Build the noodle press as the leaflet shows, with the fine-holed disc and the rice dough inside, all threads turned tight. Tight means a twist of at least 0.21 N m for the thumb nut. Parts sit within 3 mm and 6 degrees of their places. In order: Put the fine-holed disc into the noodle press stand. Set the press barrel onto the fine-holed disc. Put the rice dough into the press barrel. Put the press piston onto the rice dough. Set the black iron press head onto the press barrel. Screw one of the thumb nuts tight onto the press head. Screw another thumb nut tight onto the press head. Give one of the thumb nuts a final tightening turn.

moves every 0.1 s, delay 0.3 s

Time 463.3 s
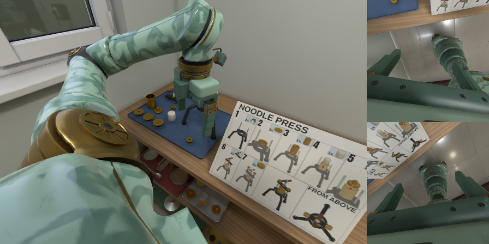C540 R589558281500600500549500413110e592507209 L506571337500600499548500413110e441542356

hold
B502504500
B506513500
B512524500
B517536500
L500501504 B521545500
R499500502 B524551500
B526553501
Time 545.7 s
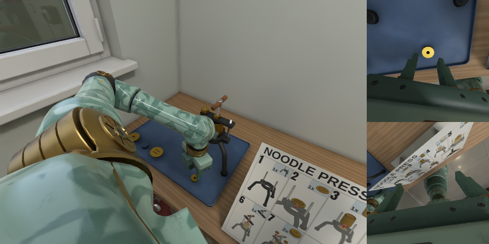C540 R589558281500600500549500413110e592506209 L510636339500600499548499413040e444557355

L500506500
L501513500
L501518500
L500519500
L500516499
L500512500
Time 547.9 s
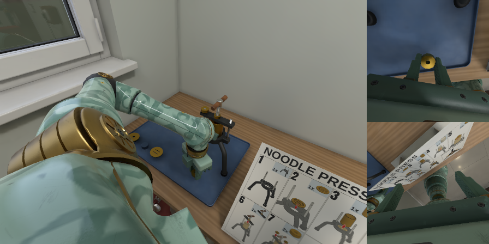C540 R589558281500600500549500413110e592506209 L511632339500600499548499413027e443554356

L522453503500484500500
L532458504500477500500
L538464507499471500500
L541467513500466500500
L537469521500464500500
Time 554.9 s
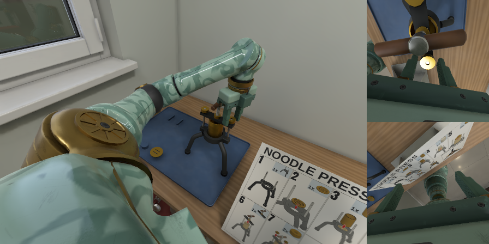C540 R589558281500600500549500413110e592506209 L541593362500600499588500548040e474567357

L500499500500446500500
L499499500500443500500
L499499499500443500500
L500499500500443500500
L500499500500444500500
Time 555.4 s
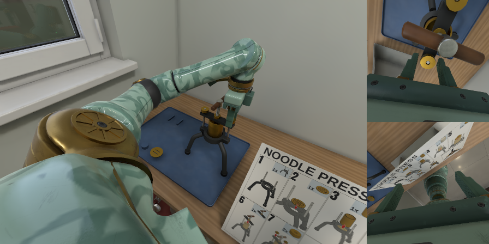C540 R589558281500600500549500413110e592507209 L541594362500600499532501595040e472562359

L500499500500443500500e497492502
L499499499501443500500
L499500499501443500500
L500499500500443499500
L500499500500444499500
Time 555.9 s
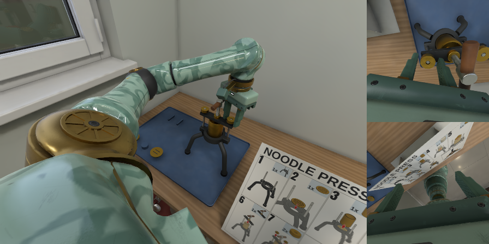C540 R589558281500600500549500413110e592507209 L540593362499600499433500575040e470555360

L499499500500443500500
L500500499500443500500
L500500499500443500500
L500499499500444500500
L499499500500443500500
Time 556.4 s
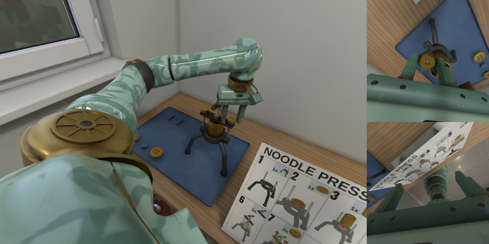C540 R589558281500600500549500413110e592507209 L541593362500600500402500480040e469550361

L499499500500444500500
L500499500500443500500
L500500500500444500500
L500500499500443500500
L499499499500443499500
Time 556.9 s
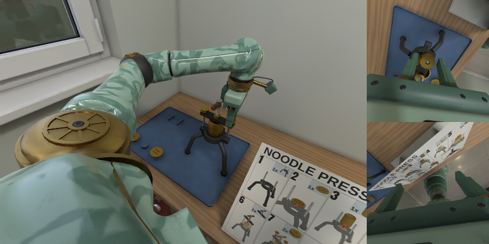C540 R589558281500600500549500413110e592507209 L541593362500600500469500405040e469546361

L499499499500443499500
L500499500500443500500
L500500500500443500500
L500499500500443500500
L500499499500443500500
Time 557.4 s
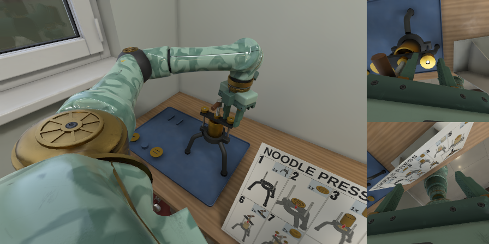C540 R589558281500600500549500413110e592507209 L540593362500600500566500425040e468543361

L500499499500443500500
L500500499500443499500
L499500500500448499500
L499499500500467500500
hold
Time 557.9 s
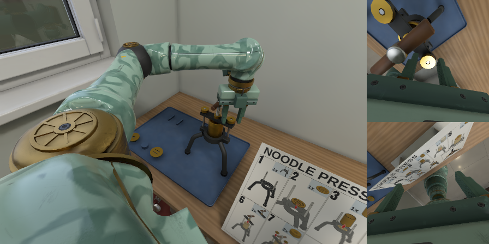C540 R589558281500600500549500413110e592507209 L541593361500600500598500521040e468540362

hold
hold
L499500500500500500460
hold
hold
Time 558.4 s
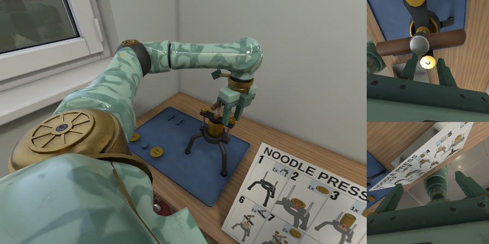C540 R589558281500600500549500413110e592507209 L541593362500600500588500548040e468539361

hold
L500500499500513500500
L500500499500535500500
L499500499500550500500
L499500499500555500500
L499500499500556500500
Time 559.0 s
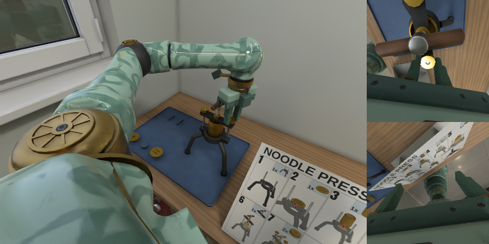C540 R589558281500600500549500413110e592507209 L541593362500600500593500536027e468540362

L499500499500556500500
L499500499500557500500
L499500499500556500500
L499500499500556500500
L499500499500557500500
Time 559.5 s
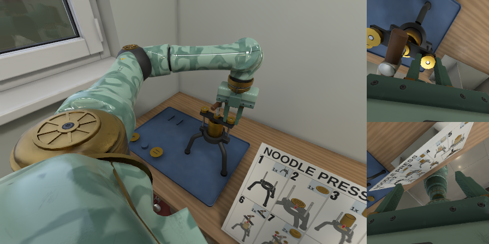C540 R589558281500600500549500413110e592507209 L540593362500600500580500440027e468543361

L499500499500556500500
L499500499500556500500
L499500499500556500500
L499500499500557500500
L499500499500556500500
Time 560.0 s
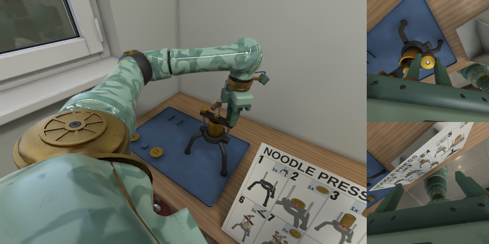C540 R589558281500600500549500413110e592507209 L540593362500600499490500401027e468546361

L499500499500556500500
L499500499500556500500
L499500499500556500500
L499500499500556500500
L499500499500555500500
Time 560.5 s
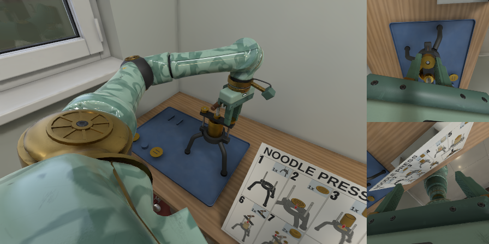C540 R589558281500600500549500413110e592507209 L540593362500600499409500459027e469550361

L499500499500556500500
L499500499500556500500
L499500499500557500500
L499500499500556500500
L499500499500556500500e504514497
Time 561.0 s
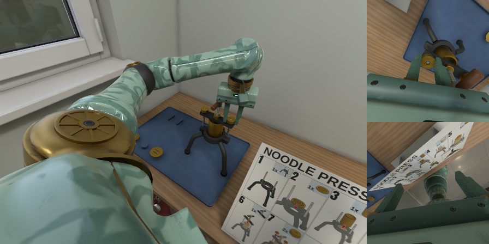C540 R589558281500600500549500413110e592507209 L540593362500600499418500557027e470554360

L499500499500556500500
L500500499500556500500
L500500499500556500500
L500500499500556500500
L499500499500557500500
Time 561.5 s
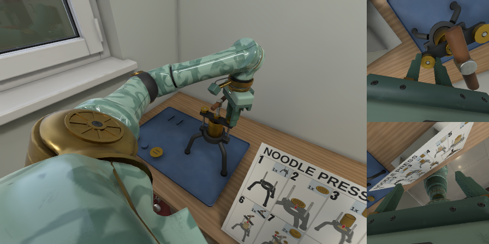C540 R589558281500600500549500413110e592507209 L540593362500600499507501600027e471560359

L499500499500544500500
L500500499500521500500
L500500499500505500500
hold
hold
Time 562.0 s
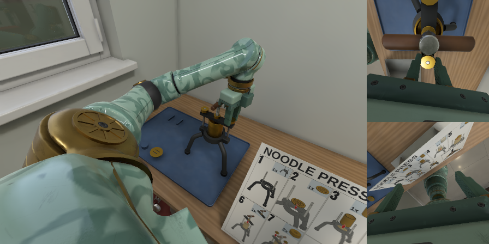C540 R589558281500600500549500413110e592507209 L540593362500600500583500556027e473565357

L499500499500500500513
hold
hold
L500499500
L500499500500487500500e500500500
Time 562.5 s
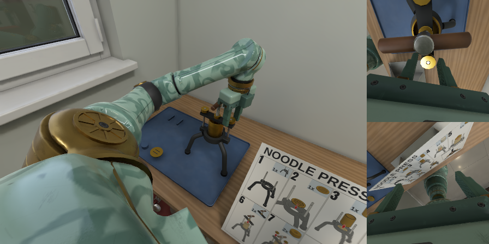C540 R589558281500600500549500413110e592507209 L540594362500600500583500555040e473565357

L500499500500465500500
L500500500500449500500
L499499500500444499500
L499499499500444499500
L500499499500443500500
L500499500500443500500
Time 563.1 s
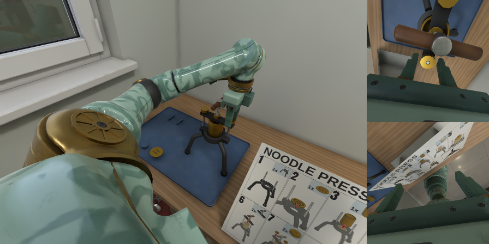C540 R589558281500600500549500413110e592507209 L541594362499600499543501590040e472561359

L500499500500443500500
L499499500500443500500e498493501
L499499500500443500500
L500500499500443500500
L500500499501444500500
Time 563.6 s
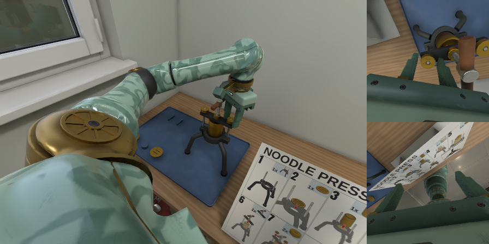C540 R589558281500600500549500413110e592506209 L540594362500600499444501583040e470555360

L500499500501444500500
L500499500500443500500
L499499500500444500500
L499499499500443500500
L500499499500443499500
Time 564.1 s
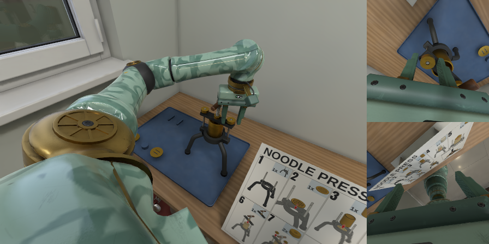C540 R589559281500600500549500413110e592507209 L541594362500600500400500492040e469551361

L500500500500444499500
L500500500500444500500
L500499500500443500500
L500499499500444500500
L499499499499444500500
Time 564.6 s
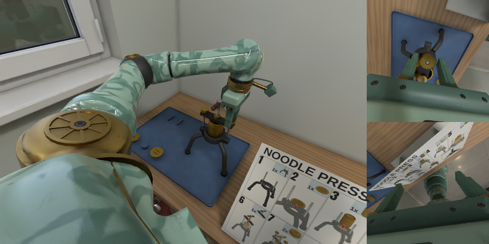C540 R589558281500600500549500413110e592507209 L541594362500600500457500410040e468547361

L499499499499443500500
L500499500500443500500
L500500500500443500500
L500500500500443500500
L500499499500443500500
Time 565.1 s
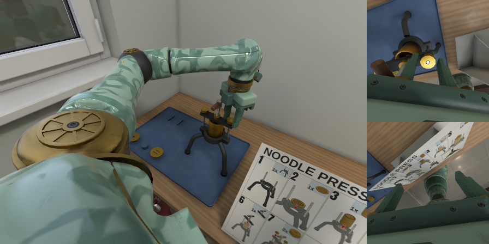C540 R589558281500600500549500413110e592507209 L541594362500600499556499417040e468544361

L500499499500444500500
L499500499500444500500
L499500500501443500500
L500499500501455500500
L500499499500479499500
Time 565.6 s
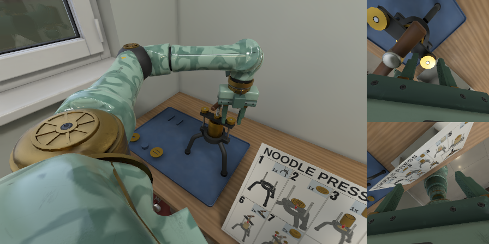C540 R589558281500600500549500413110e592507209 L541594362500600499600500507040e468541362

hold
L499499500500500500500
hold
hold
L500500499500500500460
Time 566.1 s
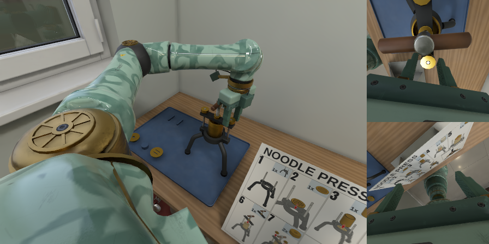C540 R589558281500600500549500413110e592507209 L541594362500600500583500555040e468540361

hold
hold
hold
L500500499500513500500
L500500499500535500500
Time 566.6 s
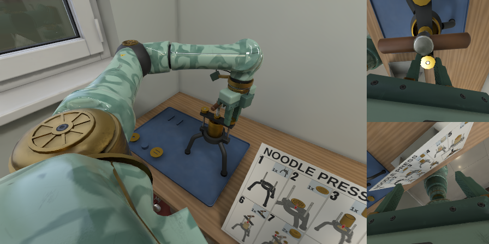C540 R589559281500600500549500413110e592507209 L541594362500600500583500555027e468540361

L499500499500550500500
L499500499500555500500
L499500499500556500500
L499500499500556500500
L499500499500556500500
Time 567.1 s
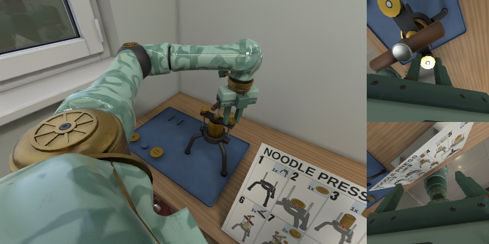C540 R589559281500600500549500413110e592507209 L541594362500600500600500495027e468541361

L499500499500556500500
L499500499500557500500
L499500499500557500500
L499500499500557500500
L499500499500557500500
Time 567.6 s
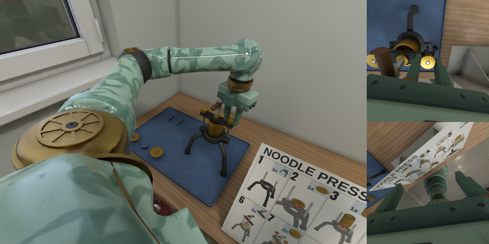C540 R589559281500600500549500413110e592507209 L541594362500600499546499411027e468545361

L499500499500557500500
L499500499500556500500
L499500500500557500500
L499500500500556500500
L499500500500556500500
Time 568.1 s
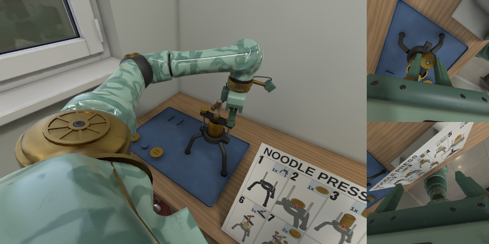C540 R589559281500600500549500413110e592507209 L541594362500600499446499416027e468548361

L499500500500556500500
L499500500500557500500
L499500500500556500500
L499500500500557500500
L500500499500557500500
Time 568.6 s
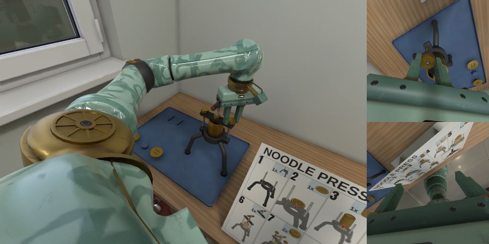C539 R589559281500600500549500413110e592507209 L541594362500600499400500503027e469552361

L500500499500557500500
L500500499500556500500
L499500499500556500500
L499500499500557500500
L500500499500556500500
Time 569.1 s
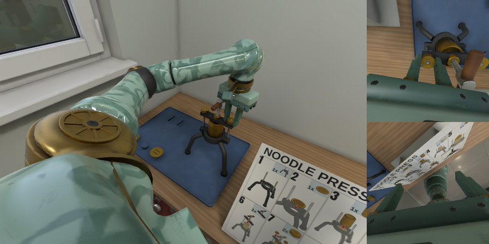C540 R589558281500600500549500413110e592507209 L541594362500600499452500588027e470556360

L500500499500556500500e505516496
L500500499500557500500
L500500499500557500500
L500500499500544500500
L500500499500522500500
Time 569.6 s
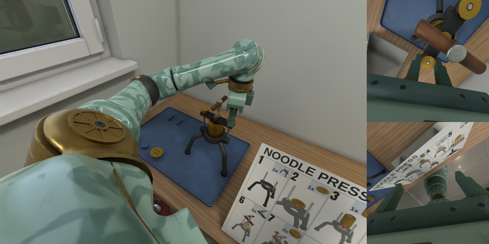C540 R589558281500600500549500413110e592507209 L540594362500600500552500585027e472563358

hold
hold
L500500499500500500513
hold
hold
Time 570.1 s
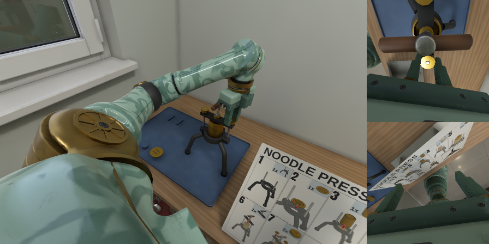C540 R589558281500600500549500413110e592507209 L541594362500600500581500558027e473565357

L499499500
L499499500500496500500
L499499500500478500500
L500499500500458500500
L500499499500449500500e496490503
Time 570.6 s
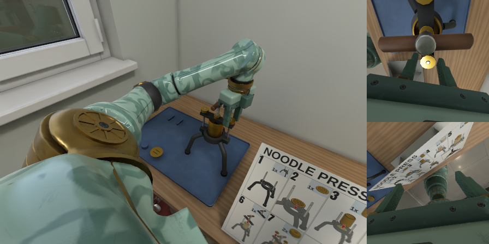C540 R589558281500600500549500413110e592507209 L541594362500600500580500560040e473565358

L499499499500447500500
L499500499500447500500
L500499500500447499500
L500499500501447499500
L500499500500447500500
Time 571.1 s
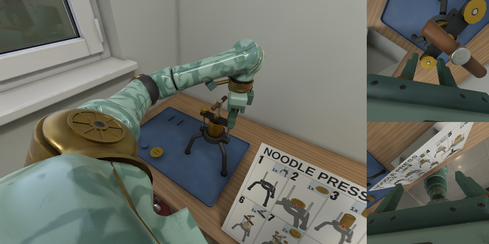C540 R589558281500600500549500413110e592507209 L540594361499600499505501600040e471559359

L499499500500446500500
L500499500500447500500
L500500499500447500500
L499500499500450500500
L499499499500468500500
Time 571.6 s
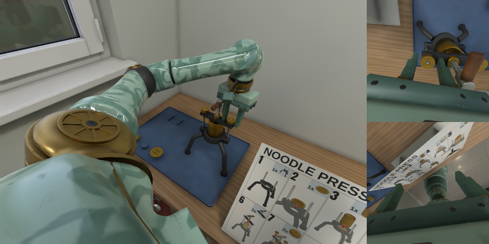C540 R589558281500600500549500413110e592507209 L541594362500600500420500560040e470554360

L500499500
hold
hold
L500499499500500500460
hold
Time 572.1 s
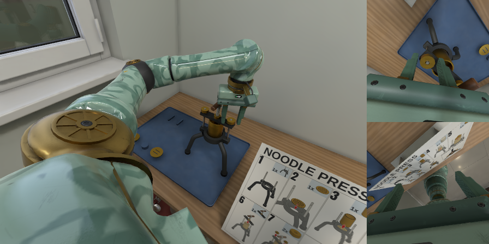C540 R589558281500600500549500413110e592507209 L541594362500600499401500516040e469551361

hold
hold
L499499499500504500500
L500499500500522500500
L500499500500541500500
L500499500500550500500
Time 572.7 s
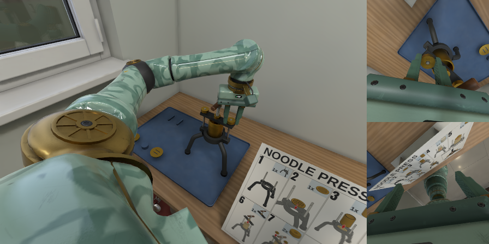C540 R589558281500600500549500413110e592507209 L541594362500600499401500516027e469551361

L500499500500552500500e502512498
L500499500500552500500
L500499500500553500500
L500499500500554500500
L500499500500554500500
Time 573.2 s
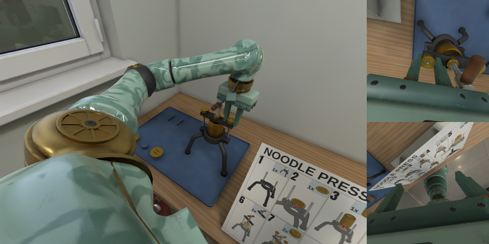C540 R589558281500600500549500413110e592507209 L541594362500600499441500581027e470556360

L499500500500553500500
L499500500500554500500
L499500500500553500500
L500500500500549500500e506514496
L500500500500531500500
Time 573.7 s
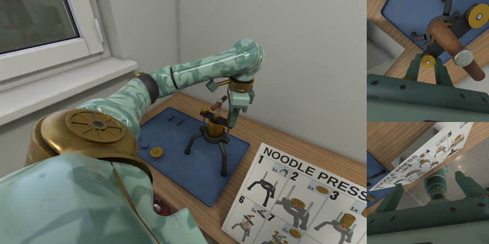C539 R589558281500600500549500413110e592507209 L541594362500600499532501595028e472561359

L500500500500512500500
hold
hold
L500500500500500500511
hold
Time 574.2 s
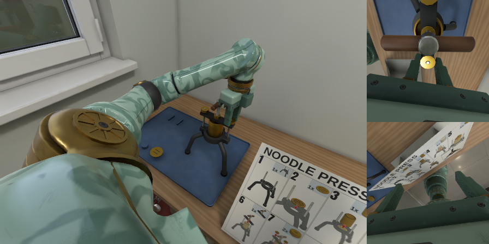C539 R589558281500600500549500413110e592507209 L541594362500600499578500562029e473565358

hold
hold
L500497499500498500500
L500489499500487500500
L500478500500473500500
L499468499500461500500
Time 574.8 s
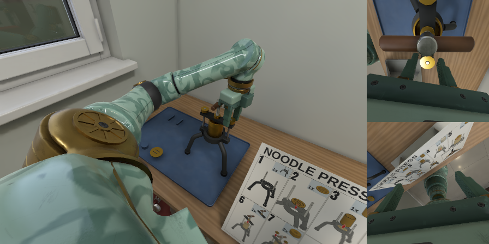C540 R589558281500600500549500413110e592507209 L541594362500600499578501562040e473565358

L499462499500453500500e497457508
L498460500500449500500e496454506
L496463502500448500500
L490471508500448499500
L482481514500448499500
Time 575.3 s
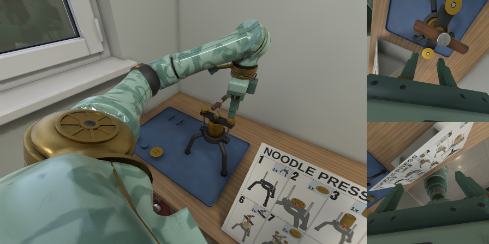C540 R589558281500600500549500413110e592507209 L541579362500600500527500596040e472546361

L474491519499449500500
L469497523499448500500
L468501525500449500500
L470504523500452500500
L478514517500464500500
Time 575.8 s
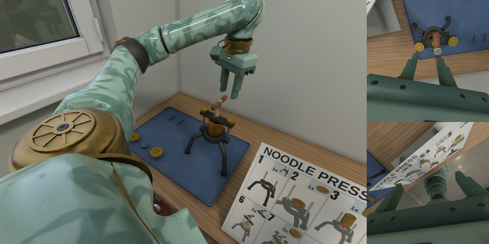C540 R589558281500600500549500413110e592506209 L532568369500600499437501577040e462537361

L487525510500479501500
L494530504500491501500
L498530501
L499530500
L500529499
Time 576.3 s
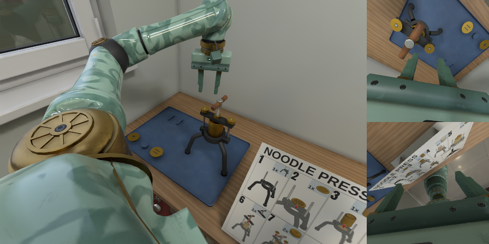C540 R589558281500600500549500413110e592506209 L521576378500600499403500523040e452539360

L500525499
L500520500
L499511500
hold
hold
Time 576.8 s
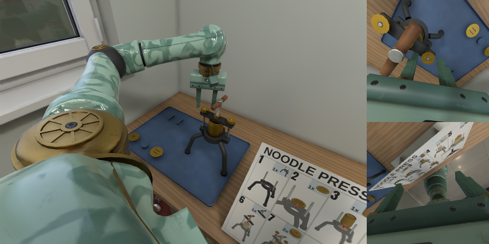C540 R589558281500600500549500413110e592506209 L521591378500600499403500522040e451542359

hold
L500500499501500500460
hold
L500500500500500500500
hold
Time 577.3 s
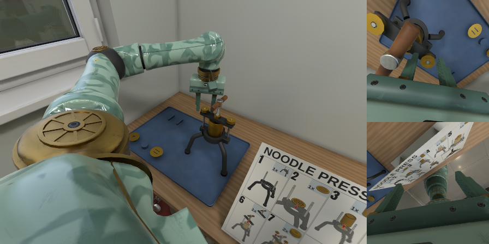C540 R589558281500600500549500413110e592506209 L520593378500600499403500523040e450542359

L500499500500504500500
L500499499500522500500
L500499499500542500500
L500499499500552500500
L500499499500554500500
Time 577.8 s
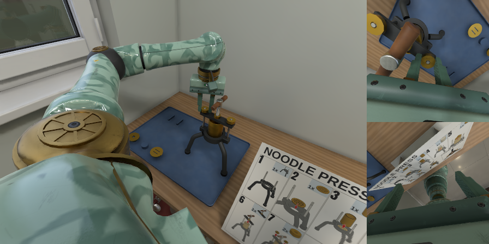C540 R589558281500600500549500413110e592506209 L520593378500600499404500527027e450543359

L500499499500554500500
L500499499500551500500
L500499499500533500500
L500500499500514499500
hold
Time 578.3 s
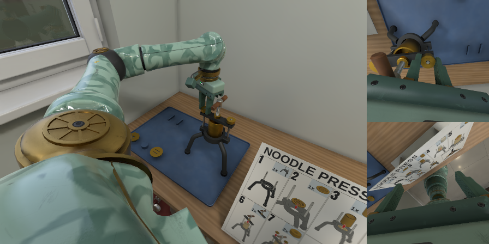C540 R589558281500600500549500413110e592506209 L520593378500600499464501593029e451544359

hold
L500500499500523500500
L500500499500542500500
L500500499500532500500
L500499499500512500500
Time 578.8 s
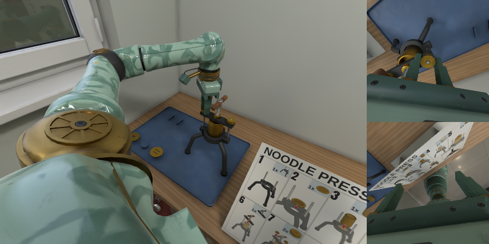C540 R589558281500600500549500413110e592506209 L521593378501600500487501599029e450544359

hold
hold
L500499499500501500513
hold
hold
hold
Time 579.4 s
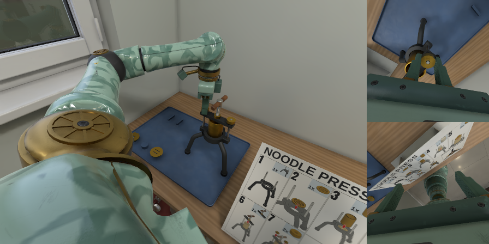C540 R589558281500600500549500413110e592506209 L521593378501600499524500597027e450544359

hold
hold
L499498500500499500500
L497490500500497500500
L492480500500493500500
L479473500500489500500
